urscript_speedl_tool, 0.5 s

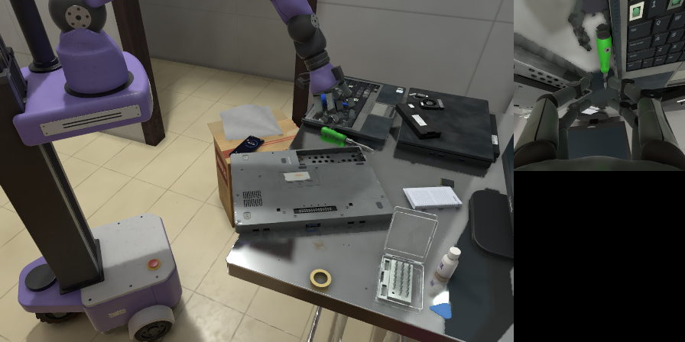R 216 529 838, 43 85 -31, 63 -4 78, 25, tips 18 -21 147, 18 20 146, -18 21 147, -18 -21 146. Camera 1311, -1 64 77, 100 1 0

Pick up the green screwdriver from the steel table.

speedl(in_tool([0.006, 0.013, 0.002, -0.01, -0.04, -0.12]), a=5)
rq_move(204)
set_thumb([0.000, 0.000, 0.000])
set_index([0.000, 0.000, 0.000])
set_middle([0.000, 0.000, 0.000])
set_ring([0.000, 0.000, 0.000])
